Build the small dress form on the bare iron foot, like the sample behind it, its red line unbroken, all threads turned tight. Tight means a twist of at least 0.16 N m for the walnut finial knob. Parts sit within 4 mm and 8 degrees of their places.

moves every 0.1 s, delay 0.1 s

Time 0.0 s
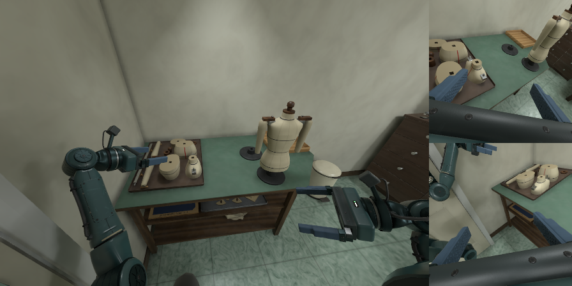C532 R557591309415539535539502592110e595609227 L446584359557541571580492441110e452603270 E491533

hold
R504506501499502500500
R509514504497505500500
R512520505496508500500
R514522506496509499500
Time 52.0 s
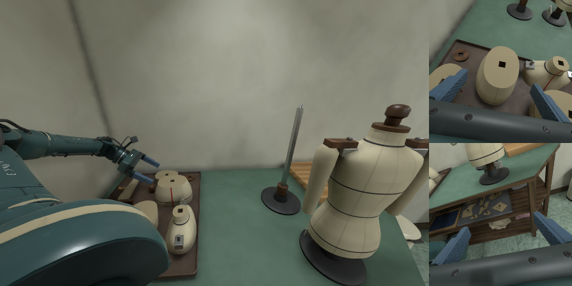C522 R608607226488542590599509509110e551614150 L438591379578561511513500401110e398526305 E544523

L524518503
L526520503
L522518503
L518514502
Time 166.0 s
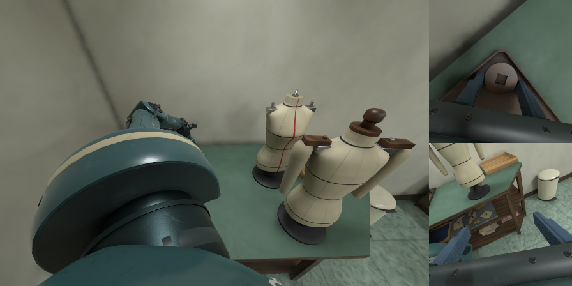C536 R603601196515542590598509480110e527608141 L466646421520597516565499424058e448552350 E561537

L501504500500500500460
L501504500500500500460
L501504500500500500460
L501504500500500500490
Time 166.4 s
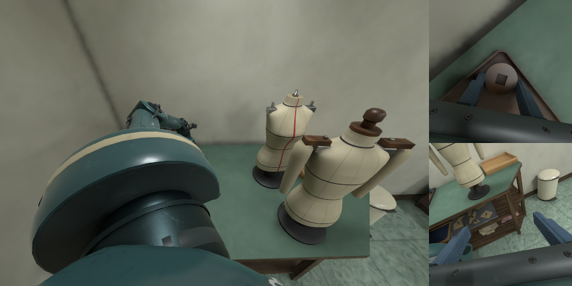C536 R603601196515542590598509480110e527608141 L466646421520597516565499424052e448552350 E561537

L501504500500500500490
L501504500500500500490
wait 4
L500494500
L500484499
L499478499
L499480499
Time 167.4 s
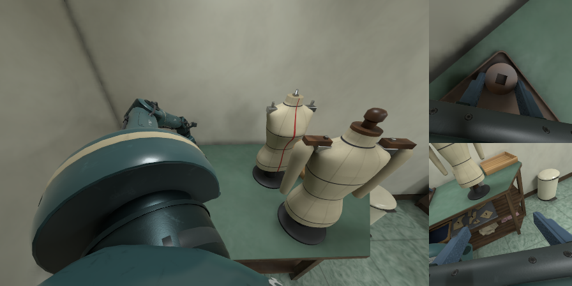C536 R603601196515542589598509480110e527608140 L466643421520597516565499424052e445549349 E561537

L500489500
L500497500
hold
hold
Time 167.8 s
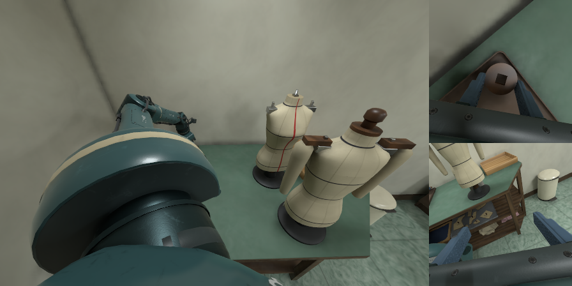C536 R603601196515542589598509480110e527608140 L466637421520597516565499424052e443546348 E561537

L510491496
L522482491
L527477488
L527477488
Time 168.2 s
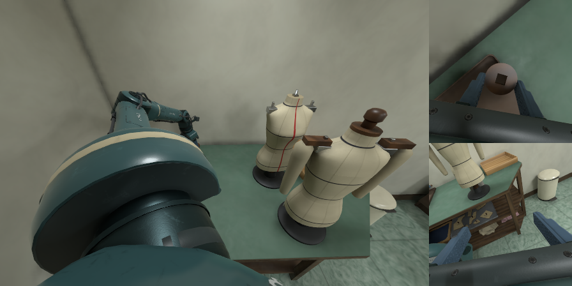C536 R603601196515542589598509480110e527608140 L472632418520597517565499424052e440543347 E561537

L522482490
L516488493
L508494497
L503498499
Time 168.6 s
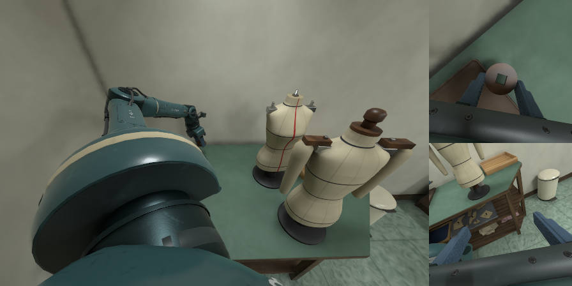C536 R603601196515542589598509480110e527608140 L481625414520597516565499424052e437540345 E561537

hold
hold
hold
R500495500e500495500 L500495500e500495500
R500487500e500487500 L500487500e500487500
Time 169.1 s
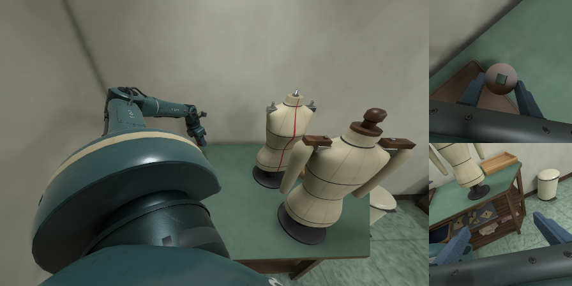C536 R603601196515542589598509480110e527608140 L481625414520597516565499424052e437540345 E561537

R500480500e501481500 L500480500e500481500
R500476500e502479499 L500476500e499479500
R500476500e502479498 L500476500e499479499
R500478500e501480499 L500479500e500480500
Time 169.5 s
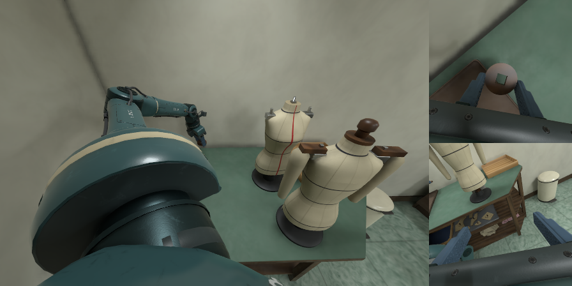C536 R603600196515542589598509480110e528608140 L481623414520597516565499424052e437540345 E561537

R500482500e499481501 L500483500e501481500
R500489500e497482503 L500488500e502483501
hold
R500500500
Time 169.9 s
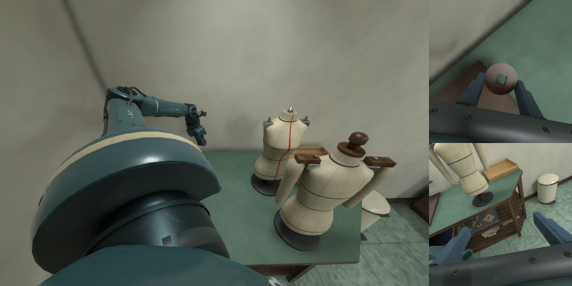C536 R603600196515542589598509480110e528608140 L481624414520597516565499424052e437540345 E561537

hold
hold
hold
L514489503498505499500
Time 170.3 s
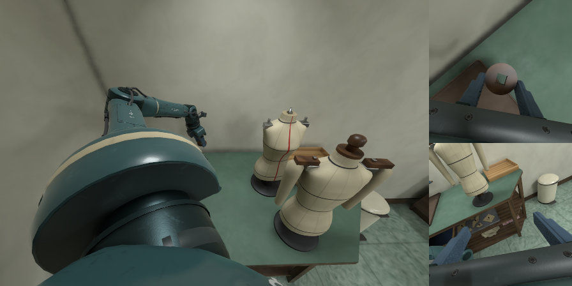C536 R603601196515542589598509480110e527608140 L481625414520597516565499424052e437540345 E561537

L529478505497510497500
L537473504497512497500
L540470503497513498500
L542468501498512499500
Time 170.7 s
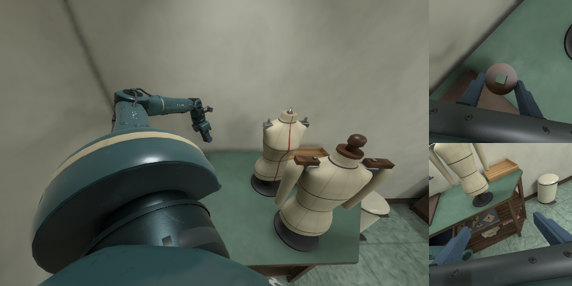C536 R603601196515542589598509480110e527608140 L491617416525596510555495416052e442543348 E561537

L541468498499510500500
L540468496499509500500
L539467495500508500500
L538466492501508500500
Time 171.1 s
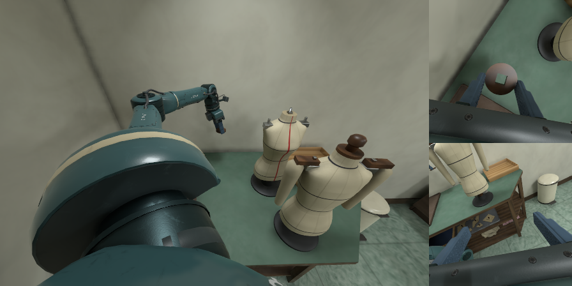C536 R603601196515542589598509480110e527608140 L510602416527596503540492409052e452546352 E561537

L538466490501508500500
L537466488501507500500
L535466486502507500500
L533465483503507500500
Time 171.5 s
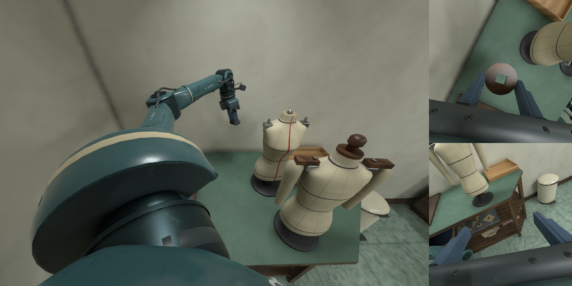C536 R603601196515542589598509480110e527608140 L527587411527596502529494404052e462545355 E561537

L532465481503507501500
L531465479503506501500
L530465476502504500500e518488501
L528466474501502500500e517486500
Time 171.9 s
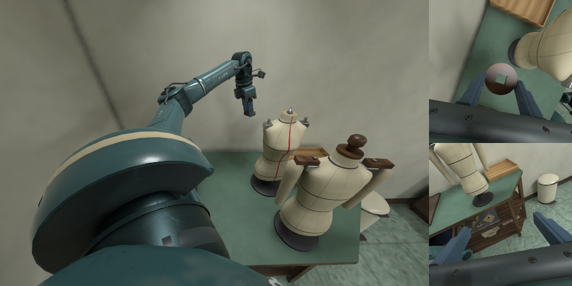C536 R603601196515542589598509480110e527608140 L541571403526596504519499402052e471542356 E561537

L526467472e519487500
L524468470
L521469469
L516475474
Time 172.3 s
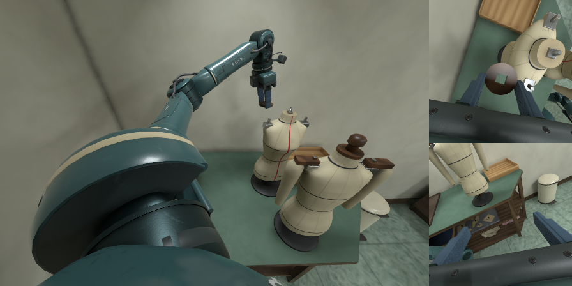C536 R603601196515542589597509480110e527608140 L553556391526596504517500401052e479536356 E561537

L512482480
L507491489
hold
hold
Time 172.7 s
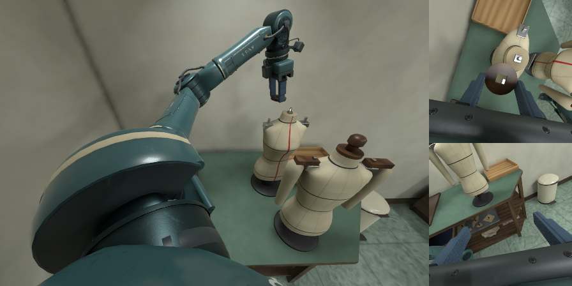C536 R603601196515542589598509480110e527608140 L558548382526596504517500401052e484533356 E561537

hold
hold
L508502496
L516504492
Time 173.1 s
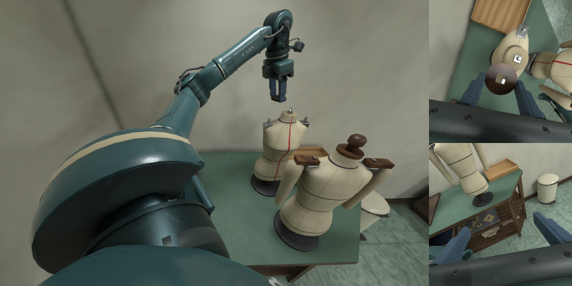C536 R603601196515542589598509480110e528608140 L558548382526596504517500401052e484533356 E561537

L519505490
L518505491
L517505492
L514507493
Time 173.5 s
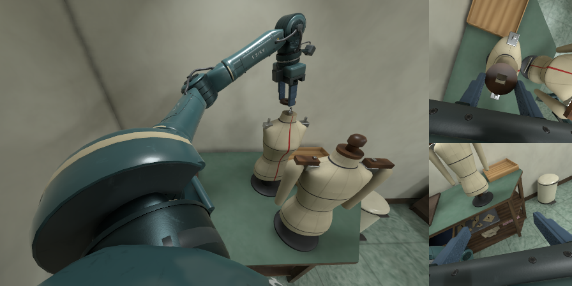C536 R603601196515542589598509480110e527608140 L566550378526597504517500401052e489534355 E561537

L509509495
L503511498
L500512500
L500512501
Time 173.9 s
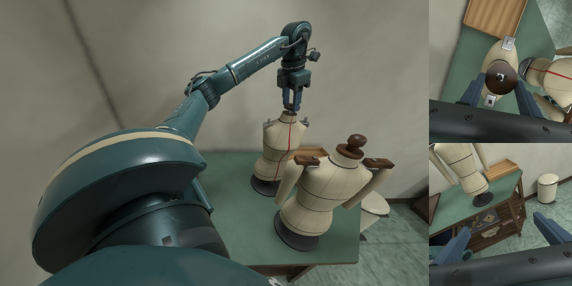C536 R603601196515542589598509480110e527608140 L570555376526596504517500401052e491535355 E561537

L500511500
L500510500
L500506500
hold
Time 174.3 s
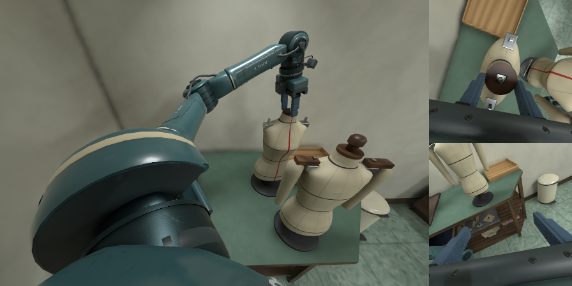C536 R603601196515542589598509480110e527608140 L570559376526596504517500401052e490537355 E561537

hold
L500501500500500500512
hold
hold
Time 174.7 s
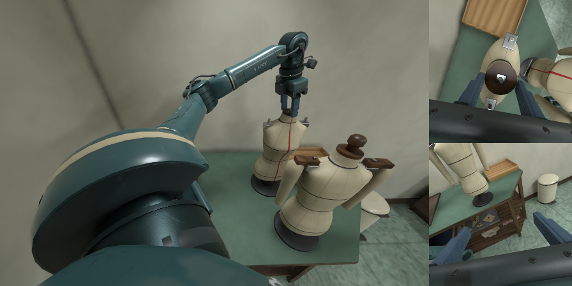C536 R603601196515542589598509480110e527608140 L570559376526596504517500401059e490537355 E561537

hold
L500500500
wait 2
L496485500
L491472501
L484475509500500499500
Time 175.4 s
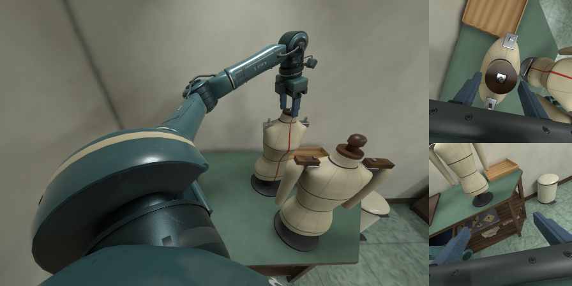C536 R603601196515542589598509480110e527608140 L569557376526596504517500401064e489537355 E561537

L479487519501500497500
L476500528501499492500
L474509531502497486484
L472513531502496483500
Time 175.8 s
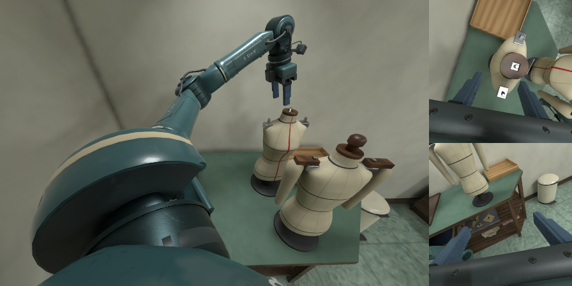C536 R603601196515542589598509480110e527608140 L561550384532595505517500402064e482536356 E561537

L470514530501496483500
L468517529500495484500
L465519527499495486500
L462520525499495489500
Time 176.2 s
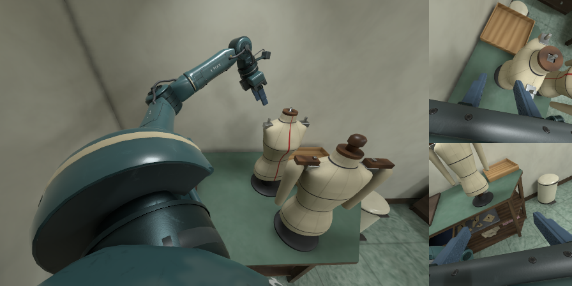C536 R603601196515542589598509480110e527608140 L547557397554583510524496403048e459541354 E561537

L461521523498494491500
L461522521497493492500
L460523519496493494500
L458525517495493495500
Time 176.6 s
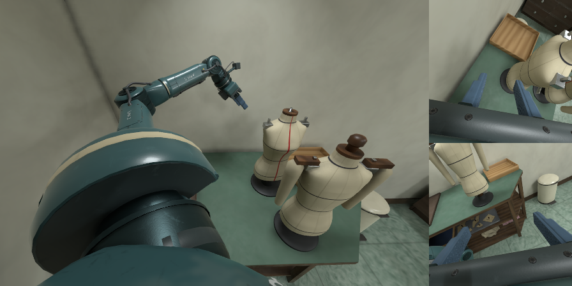C536 R603601196515542589598509480110e527608140 L530567407566574513532489406048e442540348 E561537

L457526515495493496500
L457526512495493498500
L457527509494492499500
L457529507494492500500e488498492
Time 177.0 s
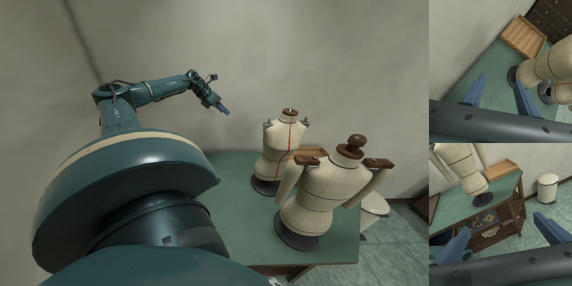C536 R603601196515542589598509480110e528608140 L511578414569571515541479411048e433537342 E561537

L456529506494492501500e489502492
L456529504493491502500e491500493
L456530501492490503500
L456530499492489504500
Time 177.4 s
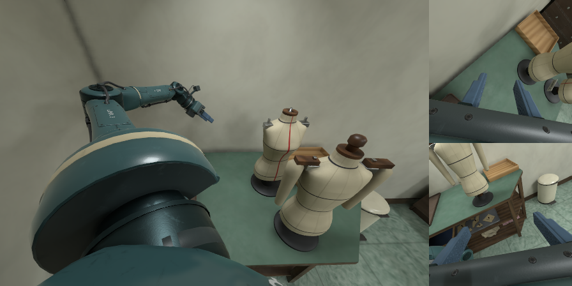C536 R603601196515542589598509480110e527608140 L492591416566573517552471420048e428536339 E561537

L456530497492489505500
L455531496492489506500
L456531494492488507500
L458531492491487508500
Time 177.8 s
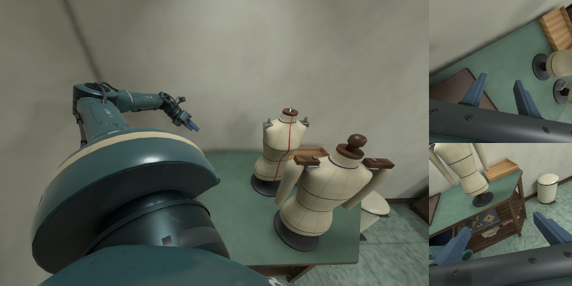C536 R603601196515542589598509480110e527608140 L472604415558580518567466434048e425535336 E561537

L459529491491487509500
L461527490491487510500
L464525489491487510500
L468524489492488510500
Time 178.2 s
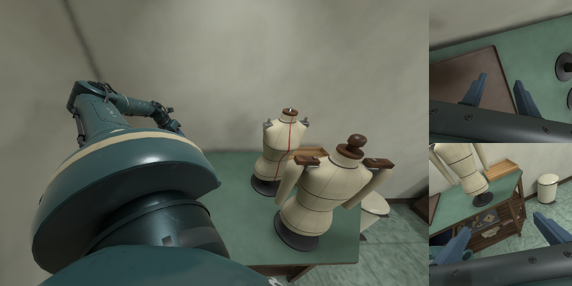C536 R603601196515542589598509480110e527608140 L453618411543589516583468454048e425534336 E561537

L470522489492488510500
L472520489493487511500
L474519489493487511500
L477518488492488511500
